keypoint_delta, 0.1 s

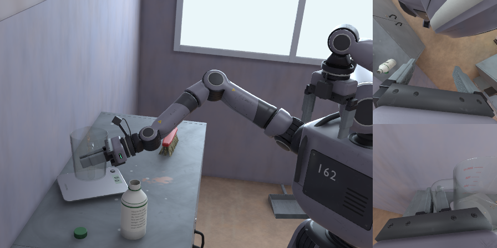R -253 713 1232, -92 31 -25, -24 7 97, 14. L 365 441 1010, 0 100 0, 64 0 -77, 94. Camera 894, 3 42 91, 100 -8 0

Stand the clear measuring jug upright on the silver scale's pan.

R486541515495502523502497496 L500500500
